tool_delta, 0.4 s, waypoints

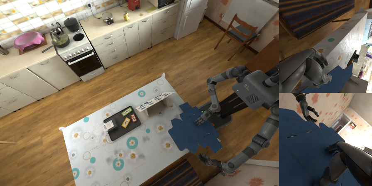R 584 1383 310, -32 93 -17, -71 -36 -61, 96, tips 17 -11 121, 29 106 123, 6 107 124, -18 107 121. L 496 1309 -30, -70 -15 70, 42 -88 23, 31, tips 17 -23 124, 26 -71 124, 6 -71 124, -15 -71 121. Base. Camera 1403, -6 89 44, 100 7 0

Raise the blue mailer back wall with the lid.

R500500502500500500500t501503501i500499500m500499500r500500500 L520492507496524488500t500500500i500500500m500500500r500500500 B500500500
